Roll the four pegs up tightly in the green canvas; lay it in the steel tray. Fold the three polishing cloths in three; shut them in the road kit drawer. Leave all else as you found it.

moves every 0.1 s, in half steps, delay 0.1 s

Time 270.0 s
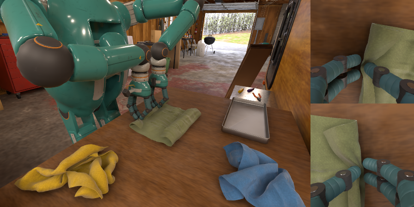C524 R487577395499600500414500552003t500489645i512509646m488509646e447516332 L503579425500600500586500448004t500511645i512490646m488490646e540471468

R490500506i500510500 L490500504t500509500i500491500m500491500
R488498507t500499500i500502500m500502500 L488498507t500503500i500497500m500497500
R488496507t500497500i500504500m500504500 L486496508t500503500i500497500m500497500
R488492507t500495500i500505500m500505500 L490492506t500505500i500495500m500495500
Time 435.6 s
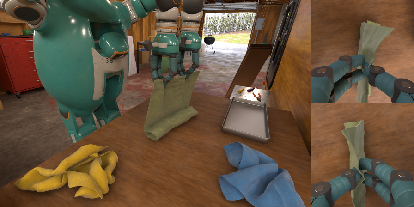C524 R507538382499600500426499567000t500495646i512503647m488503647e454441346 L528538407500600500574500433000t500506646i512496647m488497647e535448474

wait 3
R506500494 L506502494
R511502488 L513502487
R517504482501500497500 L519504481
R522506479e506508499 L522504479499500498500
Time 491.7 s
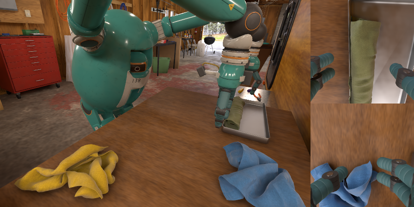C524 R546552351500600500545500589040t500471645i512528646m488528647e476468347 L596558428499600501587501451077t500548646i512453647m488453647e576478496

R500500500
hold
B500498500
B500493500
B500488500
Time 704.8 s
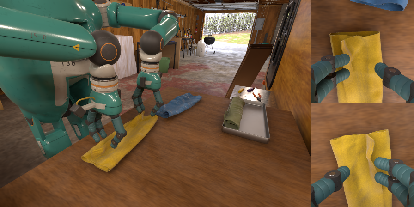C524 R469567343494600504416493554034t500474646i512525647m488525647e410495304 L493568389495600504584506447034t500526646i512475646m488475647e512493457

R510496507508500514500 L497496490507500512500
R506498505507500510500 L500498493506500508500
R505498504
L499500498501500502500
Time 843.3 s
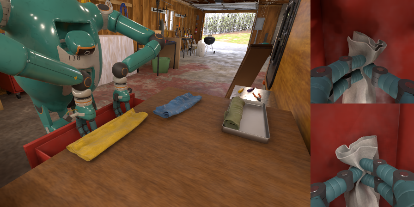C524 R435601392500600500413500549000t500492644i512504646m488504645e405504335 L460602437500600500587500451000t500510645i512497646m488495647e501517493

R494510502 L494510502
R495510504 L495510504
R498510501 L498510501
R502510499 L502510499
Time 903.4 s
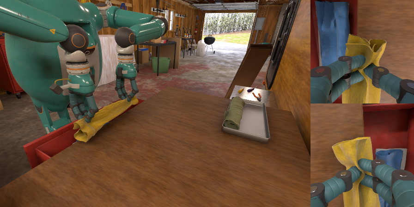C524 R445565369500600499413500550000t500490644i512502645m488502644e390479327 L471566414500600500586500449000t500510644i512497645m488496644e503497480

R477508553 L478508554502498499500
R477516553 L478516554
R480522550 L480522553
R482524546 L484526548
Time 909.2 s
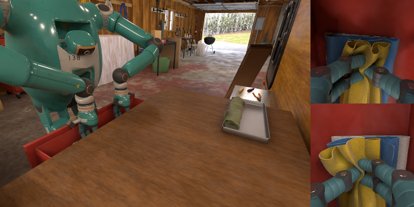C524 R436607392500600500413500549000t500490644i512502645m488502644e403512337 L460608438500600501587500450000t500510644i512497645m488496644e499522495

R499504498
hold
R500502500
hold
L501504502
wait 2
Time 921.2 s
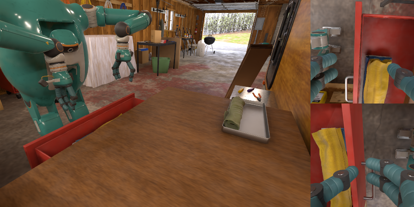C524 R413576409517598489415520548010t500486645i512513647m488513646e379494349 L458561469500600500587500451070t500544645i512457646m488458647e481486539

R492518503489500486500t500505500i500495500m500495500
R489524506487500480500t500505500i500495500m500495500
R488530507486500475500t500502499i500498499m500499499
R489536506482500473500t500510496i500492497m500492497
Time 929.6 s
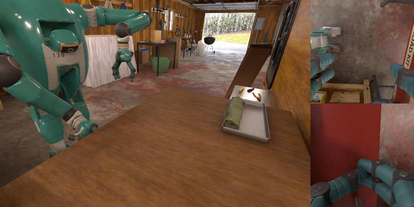C524 R453606385580531449471595512000t500499640i512503644m488502644e387531371 L458561470499600500587500451079t500548645i512453646m488452647e481486539

R445488524502502503500t500477503i500520502m500521502 L505498506t500510500i500489500m500490500
R452480519505500506500t500477501i500523500m500523500 L505500506t500509500
R454470512509500516500t500482500i500518499m500519499 L503500508
R455460507513500520500t500490500m500511499 L503500508
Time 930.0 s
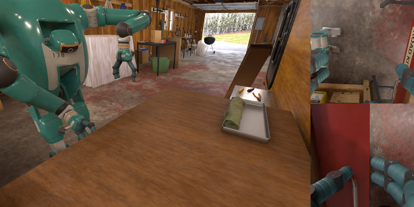C524 R441604391579536450467593515032t500474645i512523648m488523647e385531368 L459561471499600500587500451096t500557646i512444647m488444647e481486541

R457452503517500525500m500504500 L505500506
R460450500518502527500t500494500i500507500m500507500 L506500508t500505500i500495500m500495500
R465448497518502527500t500486500i500514500m500514500 L506498508t500510500i500490500m500489500
R470450493516500528500t500479501i500521500m500521500 L504498509t500509500
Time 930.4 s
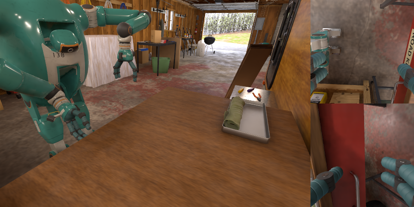C524 R432596392572552454453585524053t500464645i512534647m488534647e383519358 L460561473499600500587500451100t500559646i512442647m488442647e480485543

R473448491516500528500t500479501i500524500m500524500e485416461 L506500508
R475444487518500527500t500485500i500517499e482410463 L506500508m500499500
R475440484518500527500t500490500m500509499e472402463 L507500510
R477442483519500528500 L504500509
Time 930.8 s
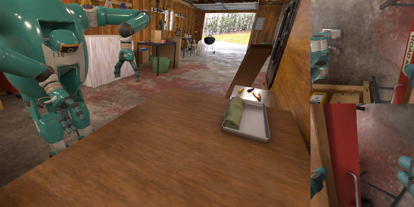C524 R425585390559571462437570534099t500442646i512558648m488558648e379501349 L461561474500600500587500451120t500569646i512433647m488432647e479485545

R478438481516500528500t500498500 L506498508
R478444481516500528500 L504500509
R481448485517500525500 L506500508
R485456487513502520500 L505500506
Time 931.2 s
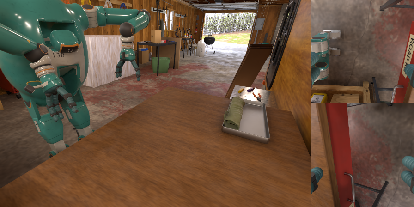C524 R419571386540588474423548543110t500436646i512563647m488563647e370480344 L463561477499600500587500451120t500569646i512432646m488432647e479484547

R489466488509502516500 L504500505
R494478492506500511500 L502500503
R498490497504500505500
hold
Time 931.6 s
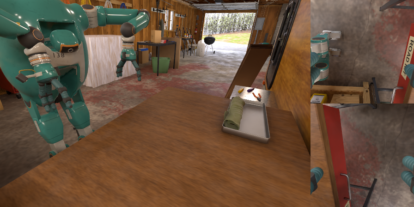C524 R416563384529594481418535546110t500436646i512563647m488563647e363469343 L463561478499600500587500451120t500569646i512432646m488432647e478484549

hold
hold
hold
hold
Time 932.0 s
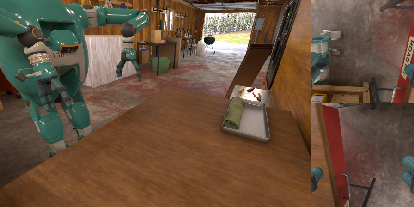C524 R416563384529594482418534547110t500436646i512563647m488563647e363469343 L464561478499600500587500451120t500569646i512432646m488432647e478484549

hold
hold
hold
hold
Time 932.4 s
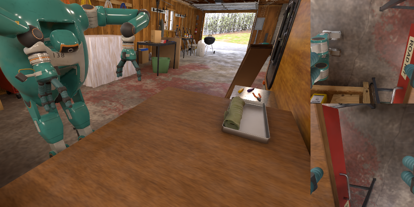C524 R416563384529594481418534547110t500436646i512563647m488563647e363469343 L464561478499600500587500451120t500569646i512432646m488432647e478484549

done
